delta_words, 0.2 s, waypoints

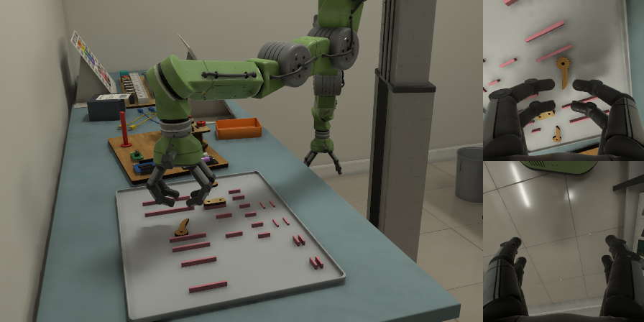R 307 795 1921, 0 100 0, -100 0 -6, 126, tips 18 -74 147, 18 74 147, -18 74 147, -18 -74 147. L -134 438 908, 1 100 1, -99 0 14, 23, tips 19 20 130, 18 -20 130, -18 -20 130, -18 19 130. Base. Camera 1314, -1 36 93, 100 3 0

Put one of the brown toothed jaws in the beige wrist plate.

R right 0 tipaway 0t500500500i500500500m500500500r500500500 L left 1 down 17 away 2 tipaway 0t500500499i500500500m500500500r500501500 B500500500
